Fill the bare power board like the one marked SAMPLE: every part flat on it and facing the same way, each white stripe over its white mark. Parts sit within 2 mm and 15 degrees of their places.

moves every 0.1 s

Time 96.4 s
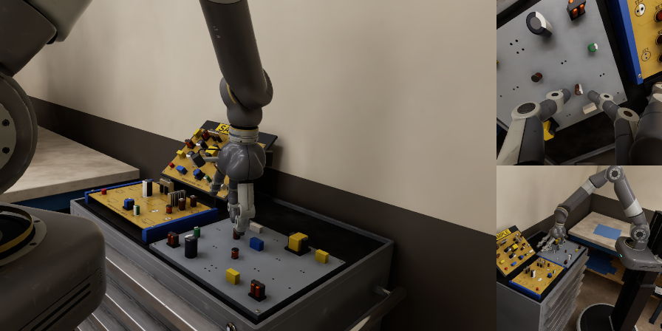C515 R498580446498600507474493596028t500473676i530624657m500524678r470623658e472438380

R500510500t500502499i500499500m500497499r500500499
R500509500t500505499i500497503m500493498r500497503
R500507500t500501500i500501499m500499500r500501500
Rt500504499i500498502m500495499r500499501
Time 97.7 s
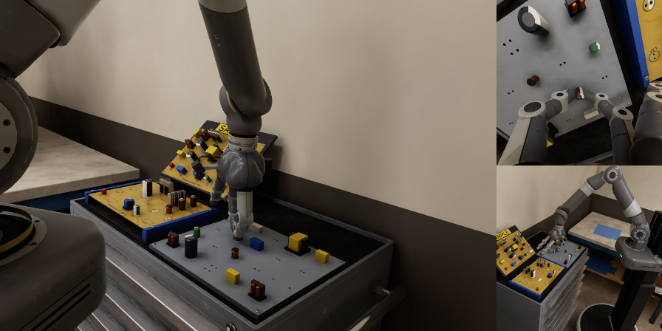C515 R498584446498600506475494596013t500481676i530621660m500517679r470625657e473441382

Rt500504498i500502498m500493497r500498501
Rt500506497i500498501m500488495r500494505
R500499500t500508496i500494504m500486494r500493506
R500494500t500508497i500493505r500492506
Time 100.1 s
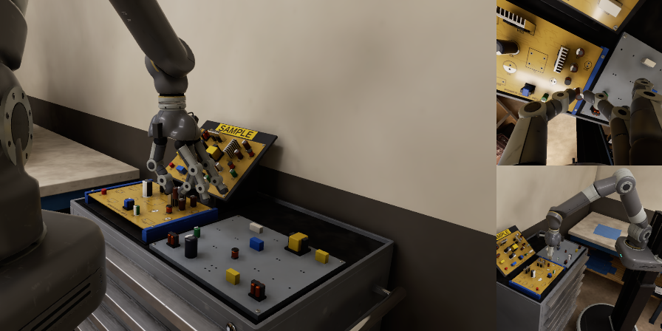C515 R461569463505600497588494452011t500482675i530605673m500516678r470595676e427440392

R479500510500537500500
R479501509500537500500
R481503508500535500500
R484509507500529500500
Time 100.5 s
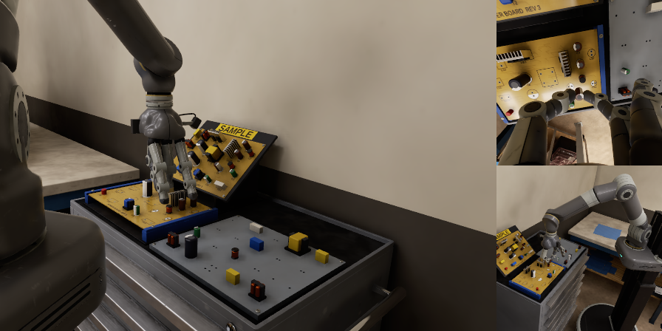C515 R452569467503600495548494413011t500482675i530605672m500516678r470595676e418445396

R488515506501522500500
R493516503500513500500
R497513501500506500500
R499507500
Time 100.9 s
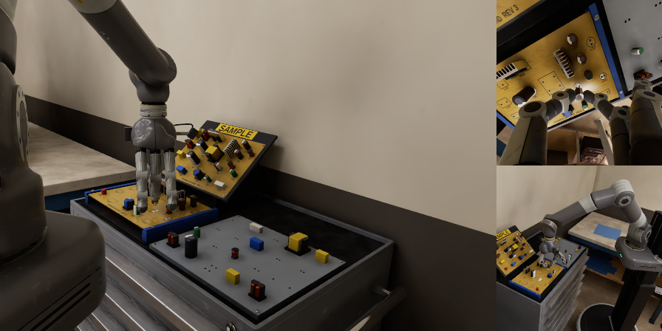C515 R449576469502600494527494404011t500482675i530605672m500516678r470595676e414450399

hold
R500500500500500500500
R501500500500501500500
R501500500
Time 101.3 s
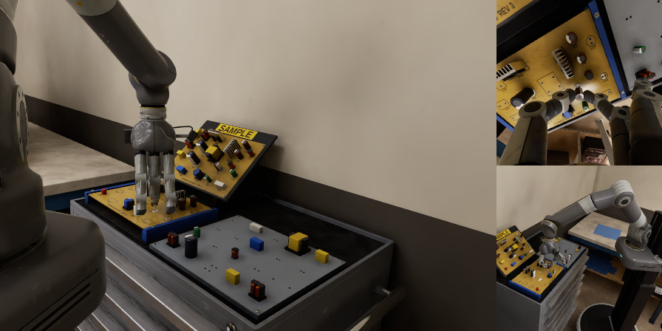C515 R449576469502600494526494404011t500482675i530605672m500516678r470595676e414451399

hold
R500501500
R500502501499501500500
R500504501
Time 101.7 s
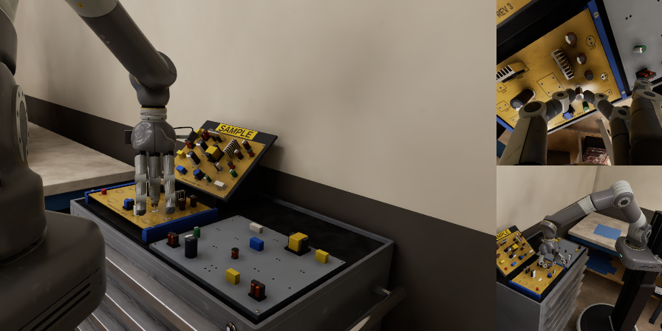C515 R449577469502600493525493403011t500482675i530605672m500516678r470595676e414451400

R500505501
R500505499
R500504499
R500505500
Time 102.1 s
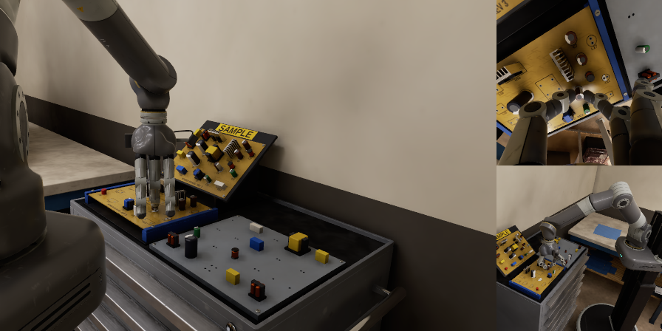C515 R449579469502600493525493403011t500482675i530605672m500516678r470595676e414452401

R500505500
hold
hold
R500500500
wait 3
Rt500505498i500502499m500492497
Rt500501500i500501500m500499500
Rt500499500m500501500
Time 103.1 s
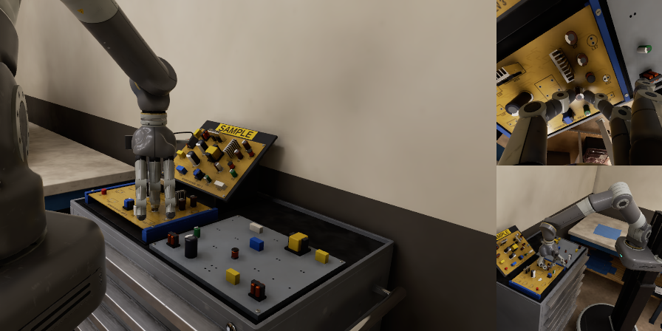C515 R449580469502600493525493403013t500481676i530605672m500517678r470595676e414453401

Rt500497500m500502500
Rt500496500m500503500
Rt500493500i500504498m500506500r500505497
Rt500493500i500512492m500507500r500516491
Ri500510493m500505500r500517491
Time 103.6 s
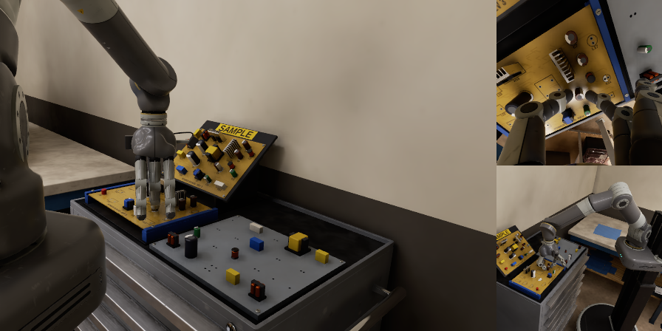C515 R449580469502600493525493403024t500475676i530608670m500522678r470600673e414453401

Ri500510492r500521487
Ri500509493r500516489
R500498500i500509492r500511491
R500492500i500507494
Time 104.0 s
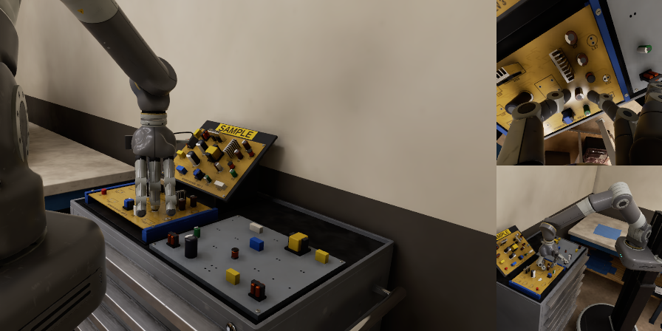C515 R449580469502600493525493403029t500473676i530621660m500525678r470623659e414453401

R503486499499499500500i500503497r500502498
R510481496499498499500i500505496r500503497
R520481493499497499500r500503497
R532487488499494500500r500505496
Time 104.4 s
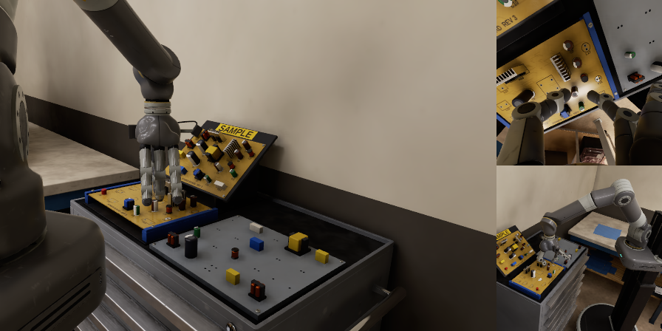C515 R453572468503600492527492404029t500473676i530624658m500525678r470620661e416449398

R543494485498492500500i500501499r500503497
R552497482497491499500
R555499480497490499500r500505496
R556500480497490499500r500503497
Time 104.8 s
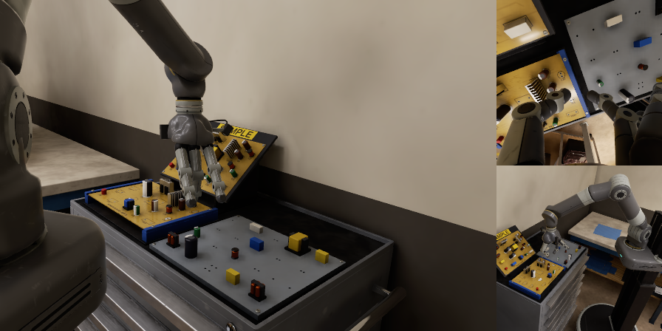C515 R474571459505599490540489409029t500473676i530625657m500525678r470619662e426446398

R556500480498490498500
R556500480498490498500r500505496
R556499479497490498500r500505496
R556500479497490498500
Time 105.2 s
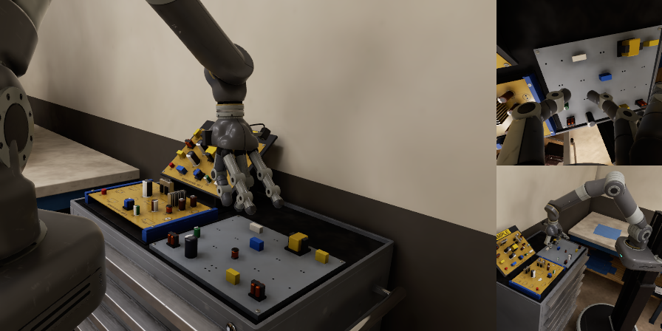C515 R498570449508599487554484417029t500473676i530625657m500525678r470621660e438446399

R555500480498490498500r500504496
R554500481498490498500r500502498
R550501482499491498500
R541506485499492498500
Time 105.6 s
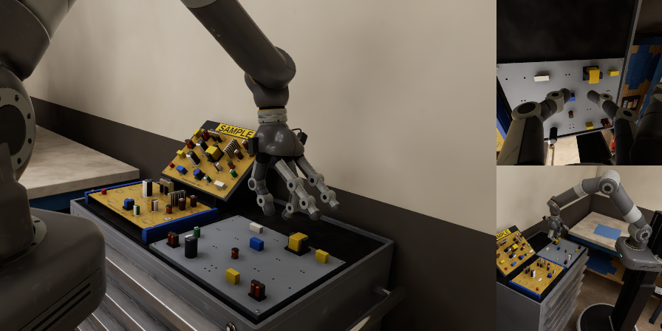C515 R522571440512598486566481427029t500473676i530625657m500525678r470624657e450447399

R529510489499495498500
R516511494500497499500
R507509498
R502505499500500499500
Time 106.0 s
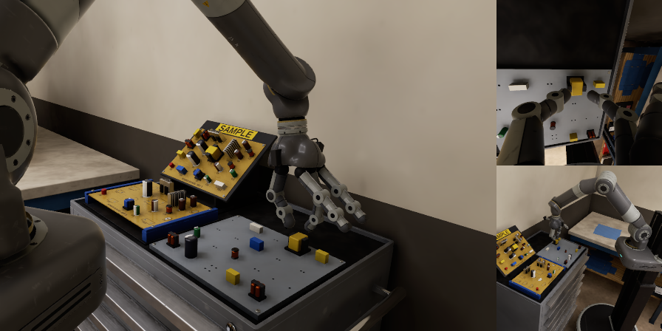C515 R530575436514598486570480431029t500473676i530625657m500525678r470625657e455450400

hold
hold
hold
Rt500493500m500507500
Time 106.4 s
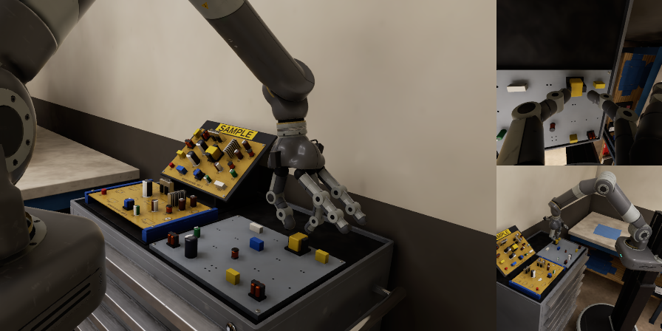C515 R530576436515598485569479431029t500473676i530625657m500525678r470625657e455450400

Rt500490500m500510500
hold
hold
hold
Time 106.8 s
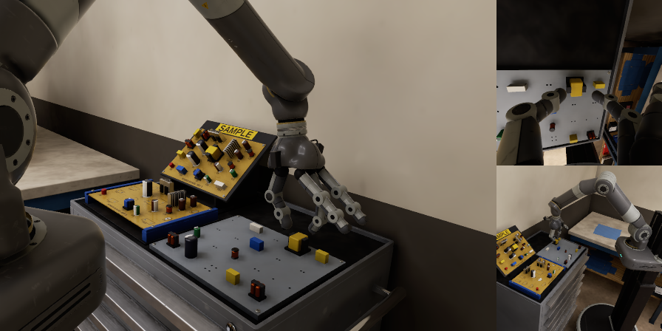C515 R530576436515598485569479431048t500463676i530625657m500534678r470625657e455450400

hold
R500501500
R500505500
R500509500
R501513500
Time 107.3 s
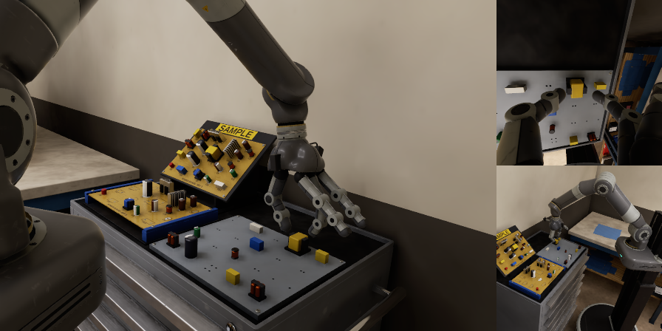C515 R530578436515598485569479431049t500463676i530625657m500535678r470625657e455451401

R501514500
R500512500
R499508500
hold
